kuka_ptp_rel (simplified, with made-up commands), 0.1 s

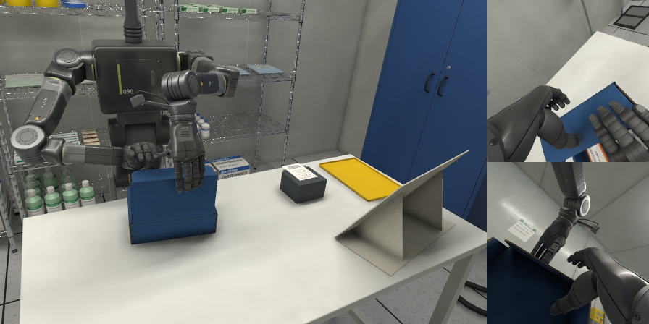R joints 54 26 -83 100 -59 -75 101, 577 -46 214, 97 2 -24, 24 0 97, 93, tips 15 -7 124, 21 100 126, 4 101 125, -13 101 122, -28 100 105. L joints 93 3 -78 47 68 -81 39, 632 10 223, -21 2 -98, -97 8 21, 64, tips 15 -7 124, 21 -87 125, 4 -86 125, -13 -87 121, -27 -89 109. Torso joints 348. Base. Camera 1394 -168 658, -81 37 -45, 39 92 6

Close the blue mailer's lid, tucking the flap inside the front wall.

R: PTP_REL {A1 -0.04, A2 -0.01, A3 0.08, A4 0.42, A5 0.37, A6 -0.31, A7 -0.65}
R: GRIP(93.2)
L: GRIP(61.0)
